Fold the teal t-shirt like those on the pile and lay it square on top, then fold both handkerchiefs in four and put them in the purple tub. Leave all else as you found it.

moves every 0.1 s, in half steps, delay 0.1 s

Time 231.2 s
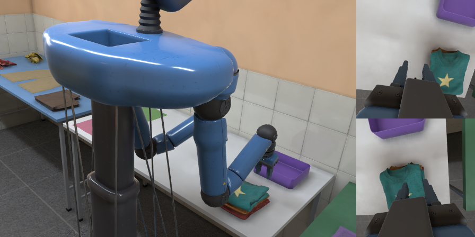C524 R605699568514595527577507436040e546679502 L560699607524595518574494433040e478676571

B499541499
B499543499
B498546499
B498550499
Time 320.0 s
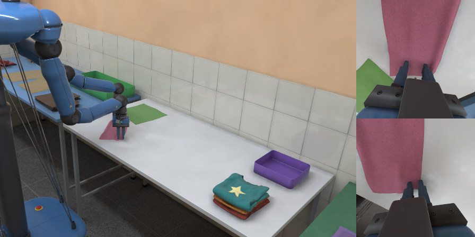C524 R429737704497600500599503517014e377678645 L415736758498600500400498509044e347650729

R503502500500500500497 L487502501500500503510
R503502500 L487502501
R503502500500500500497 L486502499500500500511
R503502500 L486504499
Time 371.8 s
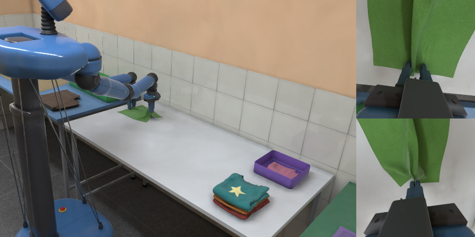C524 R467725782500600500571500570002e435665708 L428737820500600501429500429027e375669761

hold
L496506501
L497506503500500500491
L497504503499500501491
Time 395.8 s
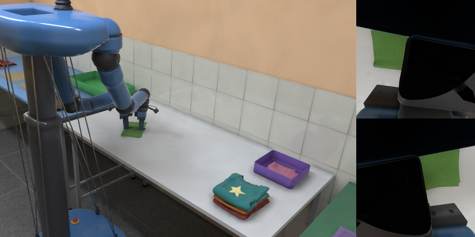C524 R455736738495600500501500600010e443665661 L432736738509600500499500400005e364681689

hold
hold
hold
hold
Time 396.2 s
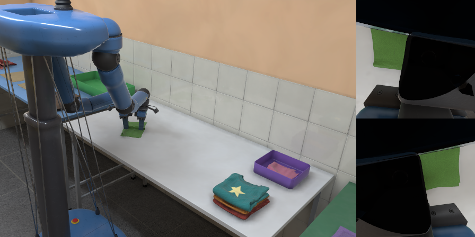C524 R455736738494600500501500600010e443665661 L432736738509600500499500400003e364681689

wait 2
R500500500 L500500500
R500496500 L500498500499500501500
R500494500 L500494500
R500492500 L500492500
R499490499 L500490500
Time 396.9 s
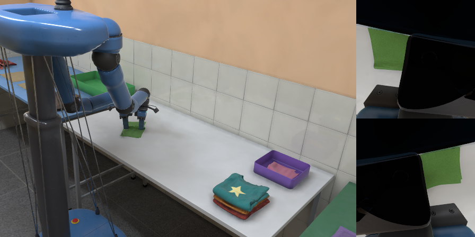C524 R455736738494600500501500600009e443666661 L432736738508600499499499400003e364681689

R499490499 L500490500
R500490500 L500490500
R500490500 L500490500
R500490500 L500490500
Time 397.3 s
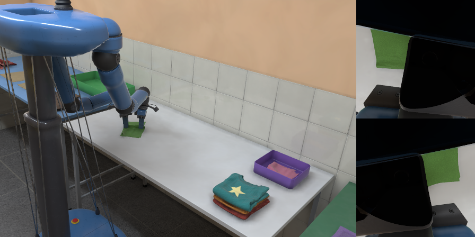C524 R455734738494600500501500600009e442666660 L432734738508600499499500400003e364681689

R500490500 L500490500
R500490500 L500490500
R500492500 L500492500
hold
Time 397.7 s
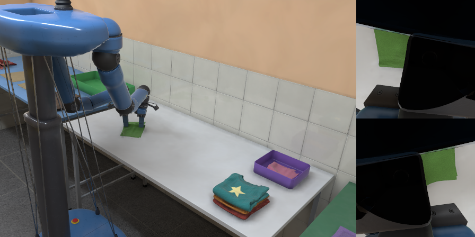C524 R455732738494600500501500600009e442666660 L432732738508600499499500400003e364680689

L500498500
hold
hold
R500494500 L500494500501500501500
R500488500 L500488500
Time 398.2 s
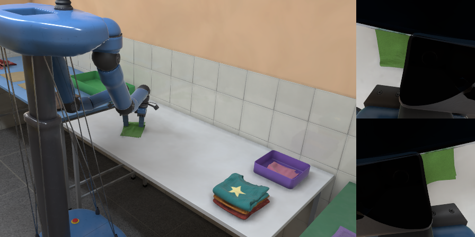C524 R455731738494600500501500600009e442666660 L432731738508600499499500400003e364680689

R500482497503500500500 L501482499
R500476497 L500478497
R499476499 L500476500503500500500
R500476500503500500500 L500474500
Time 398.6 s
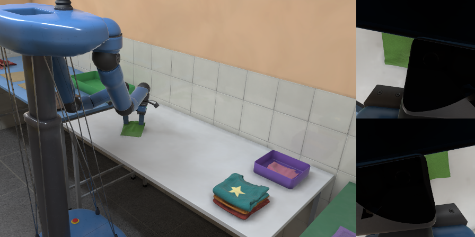C524 R455727738494600501501499600009e442667659 L432727738508600500499500400003e365680690

R500476500503502500500 L500474500503500500500
R500474500503502500500 L501476501506500500500
R500474500506502500500 L501476501506502500500
R500476500507502499500 L500476500506502500500
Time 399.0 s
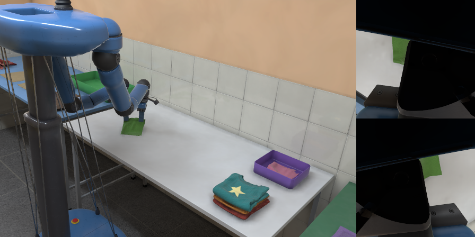C524 R455721738494600504502496600009e442667658 L432721738507600504499504400003e365680689

R500476500507502499500 L501476499507502499500
R501476499506502500500 L501476499507502499500
R501476499506502500500 L501474501507502499500
R501476499507502499500 L501476501507502499500
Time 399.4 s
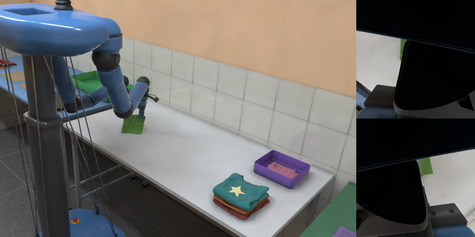C524 R455716738495599509503492600009e442669655 L432717738508599508497508400003e365680689

R501476499507502499500 L503476500507502502500
R503478497506500500500 L503478500507502502500
R501486499504500502500 L501486501
L500496500
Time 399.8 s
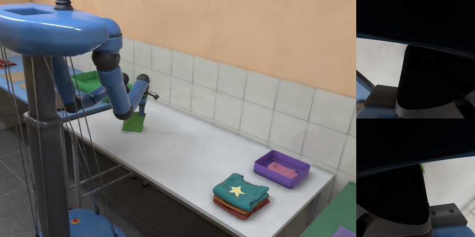C524 R456711738495599514504486599009e442670653 L433711739508599514496514401003e366680689

hold
hold
hold
R501488499504502499500 L501488501504502499500
R504476499507506499500 L503476503509506498500
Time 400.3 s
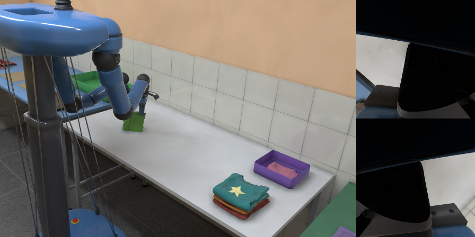C524 R456711738495599514505486599009e442670653 L433711739508599514496514401003e366680689

R509466498510508499500 L507464505511508498500
R511458498514510498500 L511456509514510498500
R514456501517512498500 L515454511517512498500
R518456502517512498500 L518456511517514498500
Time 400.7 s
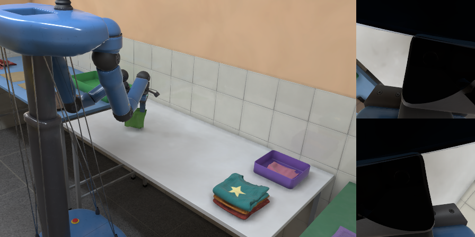C524 R457704737497597523510478597009e442672650 L434704740511597521490522403003e367680689

R521458503514512498500 L522458512517514498500
R524458503514514498500 L526458514516512497500
R527460506516512497500 L529460514516512497500
R528462507516512497500 L532462514514512498500
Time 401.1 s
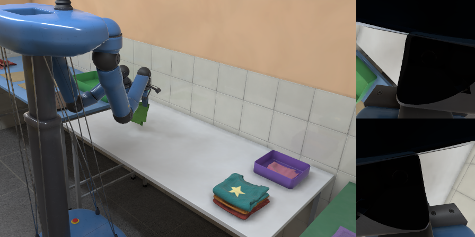C524 R462694738501594534519466592009e443673648 L439694743515594532481535408003e370679690

R529464506516512497500 L533462516516512497500
R531464504516514497500 L533464516516514497500
R531464504513514496500 L533464516514514495500
R529466506510514493500 L535466515512514495500
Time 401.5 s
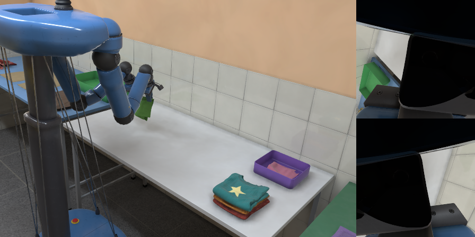C524 R469686739507589545527455585009e444673647 L446686746521589541473545415003e375678691

R529468506510514493500 L536466516510514493500
R532466506510514493500 L536468516510514493500
R532468506510514493500 L536468516512514492500
R532468506512514492500 L537468515512514492500
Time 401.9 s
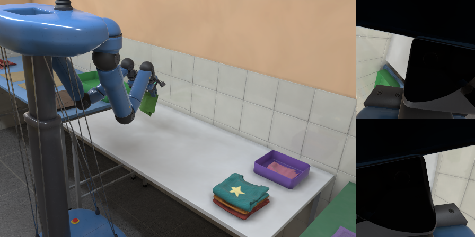C524 R476678740517585551534447578009e445673647 L454678750529584546467553422003e380676693

R534468507513514494500 L539470516512514495500
R534470507512514495500 L540470515512516495500
R534472507510514493500 L540472515510514493500
R534474507510514493500 L540472518510514493500
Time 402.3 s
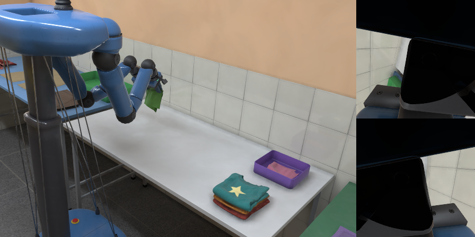C524 R483672742526579556539438569009e446672648 L463672753538579549461561431003e384674695

R535474506510514493500 L540474518510514493500
R534476507510512493500 L539474516510514493500
R529478506509512495500 L535478515510512493500
R524484505507510496500 L529484511509510495500
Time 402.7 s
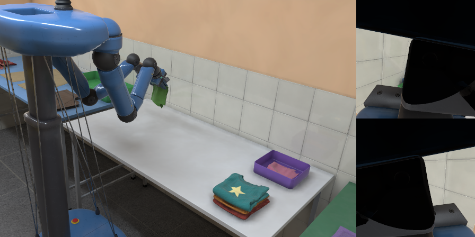C524 R491666744536573559542431559009e447671650 L472666757547573550457568441003e388671698

R518488505506506497500 L521488508506506497500
R513492502504504499500 L514492506504504499500
L508494503
R501498499
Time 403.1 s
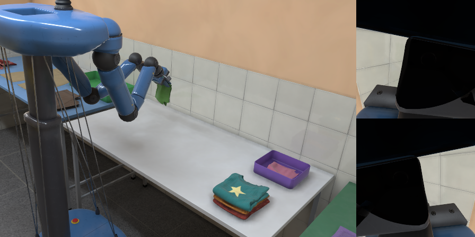C524 R495663745540569560544428554009e448671650 L477663759551569551456572446003e390670699

R500498500
hold
hold
hold
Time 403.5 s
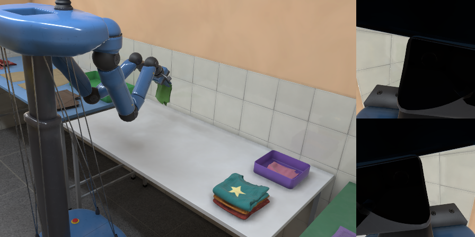C524 R495663745541569560544428553009e448671650 L477663760551569551456572447003e390670699

hold
hold
hold
hold
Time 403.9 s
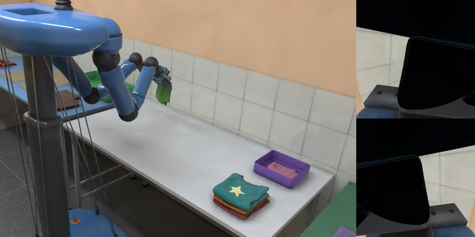C524 R495663745541569560544428553009e448671650 L477663760551569551456572447003e390670699

hold
L500500500
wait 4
B500498500
B500494500
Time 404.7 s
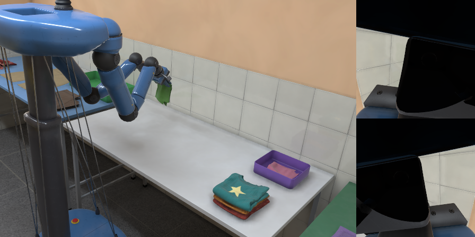C524 R495663745540569560544428553009e448671650 L477663760551569551456572447003e390670699

B499489500
B499485499
B499480499
B499475500
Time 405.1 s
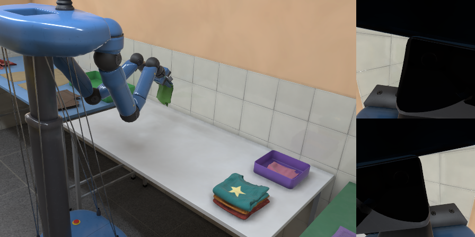C524 R498663742541569560544428554009e451671647 L480663757551569551456572447003e393670697

B498471500
B498468499
B498464499
B497460500
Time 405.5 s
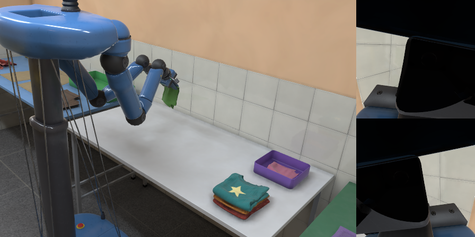C524 R508663733541569560544428553009e461671639 L490663748551569551456572447003e403670688

B497456500
B497453499
B497450499
B497447499
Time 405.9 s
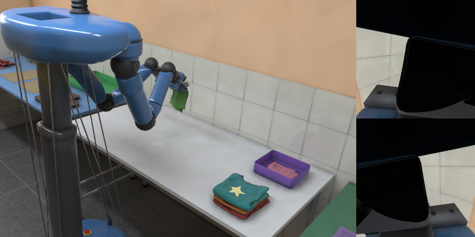C524 R522663720541569559544428553009e475671625 L504663735552569551456572447003e417670675

B497445499
B497443499
B496441499
B496439499
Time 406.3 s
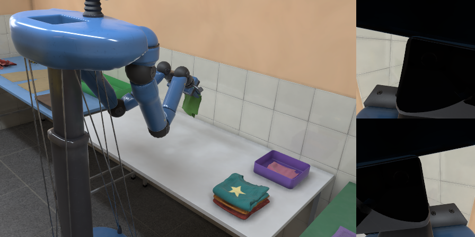C524 R538663705541569559545428553009e492671609 L520663720552569551456572447003e435670658

B496438499
B496437499
B496437499
B496437499
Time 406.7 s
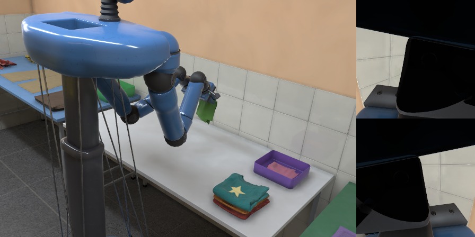C524 R560663683541569559545428553009e512671589 L543663698552569551455572447003e455670639

B496437499
B496437499
B497438499
B497440499
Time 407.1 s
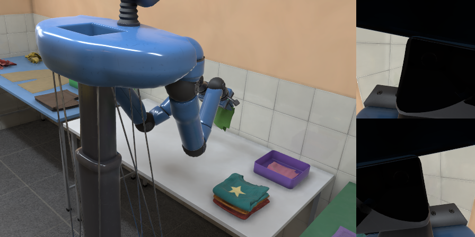C524 R581663663541569559545428553009e533671569 L563663678552569550455572447003e475670619

B496441499
B496443499
B497445499
B497448499
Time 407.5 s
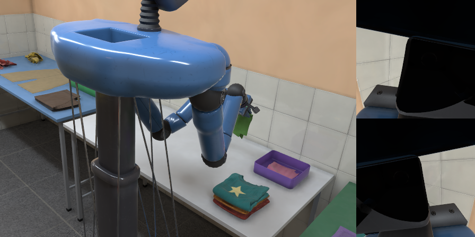C524 R598663646541569559545428553009e552671550 L581663661552569550455572447003e495670600

B497451499
B497454499
B497457499
B498460499
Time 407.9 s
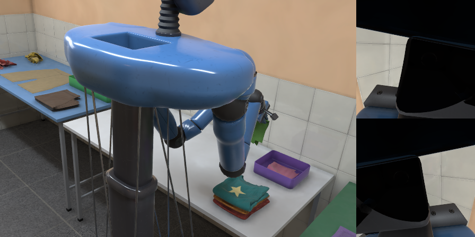C524 R615663630542569559545428552009e568671535 L598663645552569550455572448003e511670585

B498464499
B498468500
B498473500
B499477500
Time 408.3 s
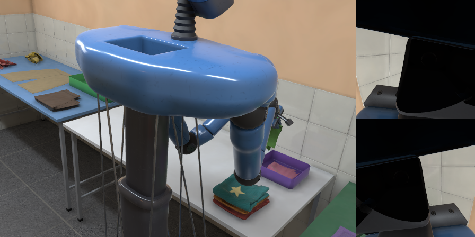C524 R629663616542569559546428552009e580671523 L611663632552569550455572448003e523670573

B499481499
B499486500
B499491500
B500495500
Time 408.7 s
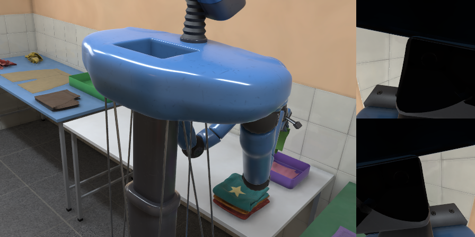C524 R635663611542569559546428552009e586671517 L617663626552569550455572448003e529670567

hold
hold
hold
hold
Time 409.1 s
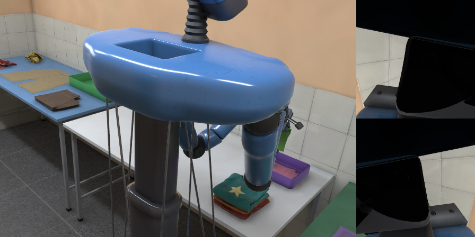C524 R636663610542569559546428552009e587671516 L618663625552569550455572448003e530670567

hold
hold
R500504500 L500504500
R500516500e500516500 L500516500e500516500
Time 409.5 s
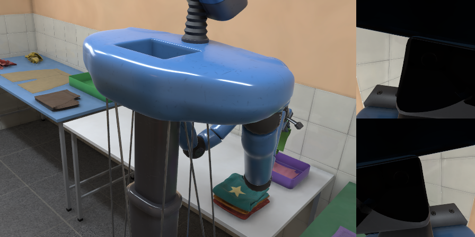C524 R636663610542569559546428552009e587671516 L618663625552569550455572448003e530670567

R500532500e500534500 L499532501e500534500
R500544500e499544499 L500544500e499544499
R500550500e497544494 L500550500e496544498
R499546499e497542497 L500546500e496542498
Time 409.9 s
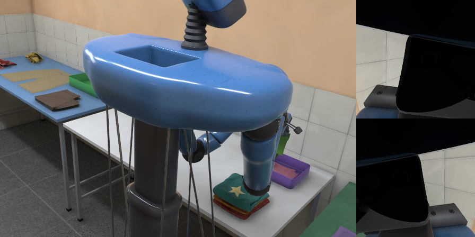C524 R636668610542569559545428552009e587677516 L618668625552569550455572448003e530676566

R499538499e500540500 L499538499e500540500
R500538500e501540501 L499538499e500540500
R500538500e501540501 L500538500e500540500
R500530500e501538504 L500530500e504538502
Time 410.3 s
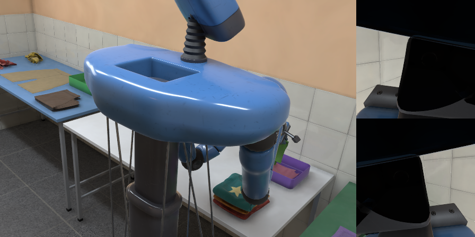C524 R636680610542569559546428552009e587686515 L618680625552569550455572448003e529685566

R500514500e504524507 L500514500e506524503
hold
hold
hold
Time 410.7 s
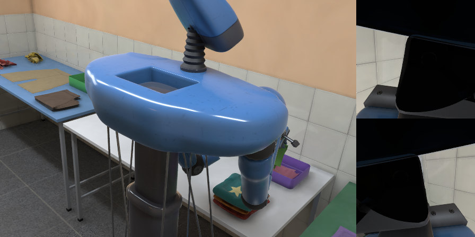C524 R636684610542569559546428552009e587692516 L618684625552569550455572448003e530691567

hold
hold
hold
hold
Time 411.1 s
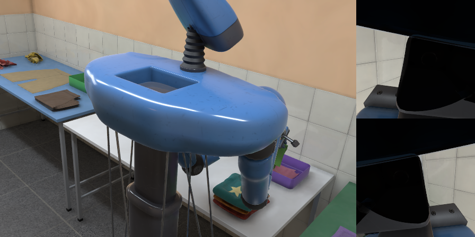C524 R636684610542569559546428552009e587691516 L618684625552569550455572448003e530690567

hold
hold
hold
hold
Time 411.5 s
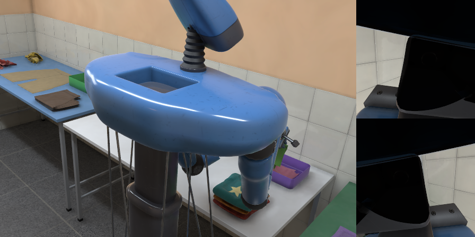C524 R636684610542569559546428552009e587691516 L618684625552569550455572448003e530690567

hold
R504500504 L505500506
R512502511501500499500 L512502511501500499500
R520502517503500497500 L519504518503500497500
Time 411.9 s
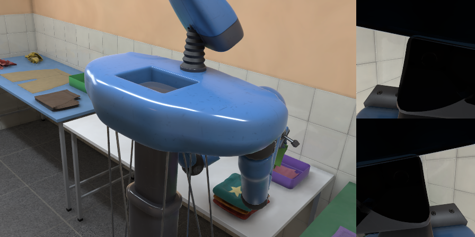C524 R636684610542569559546428552009e587691517 L619684625552569550455572448003e530690567

R524504521503500497500 L524504524504500496500
R531504529504500496500 L531506529504502496500
R535506533506500495500 L535506533504502496500
R539506535506500495500 L538506536504500496500
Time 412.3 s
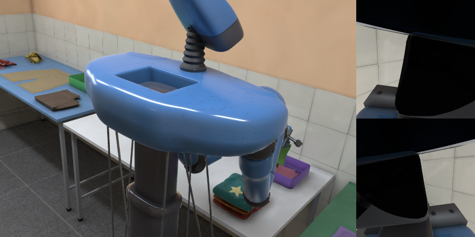C524 R642685615543567560544426551009e589690519 L624685630554566551456575450003e532688569

R539504535506502495500 L539504535506500495500
R538506533506502495500 L539506535506502495500
R538506533506500495500 L538506536506502495500
R541504533506500495500 L538506536506500495500
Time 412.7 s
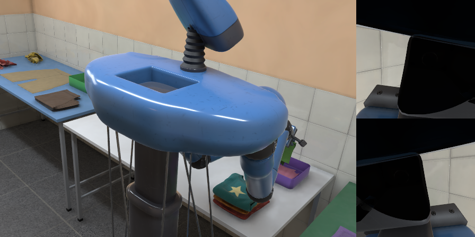C524 R651686623547562563541422547009e592687522 L633686638557563553458578453003e537685572

R541502533506500495500 L539504535506500495500
R541504533506500495500 L541502533507500493500
R541504533507500493500 L541502533507500493500
R541502533507500493500 L541502533509500492500
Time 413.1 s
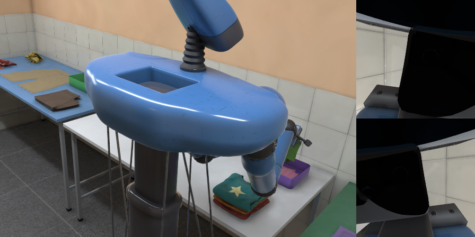C524 R660688630549558565538419543009e596683526 L642688646559558556462581456003e541680576

R541502533507500493500 L539502532509500492500
R539504535509500492500 L539504532507500493500
R538506533509500492500 L539506535507500493500
R536510534509500492500 L538510536509500492500
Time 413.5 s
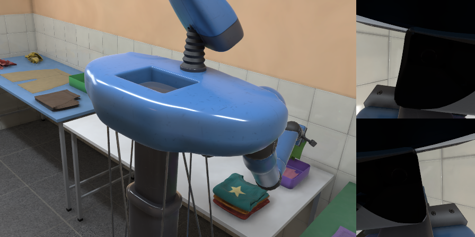C524 R669689638552551569534414538009e601678530 L651689654562551559466586461003e547673580

R535516536509500492500 L534516534509500492500
R528526531509500492500 L527526533509500492500
R520534522509500492500 L520534525509500492500
R507544510506500495500 L508542509507500493500
